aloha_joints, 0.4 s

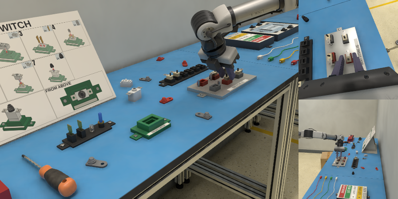R joints 64 104 -107 89 -101 100 136, 709 -330 43, -23 -55 -80, -92 40 -1, 27. Torso joints 556. Base. Camera 599 644 379, 34 -85 -40, -94 -35 -6
[1.118, 1.818, -1.866, 1.562, -1.759, 1.744, 2.381, 0.24, 0.556, 0.000, 0.000, 0.000]

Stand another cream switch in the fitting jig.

[1.138, 1.870, -1.833, 1.590, -1.786, 1.686, 2.213, 0.24, 0.556, 0.000, 0.000, 0.000]
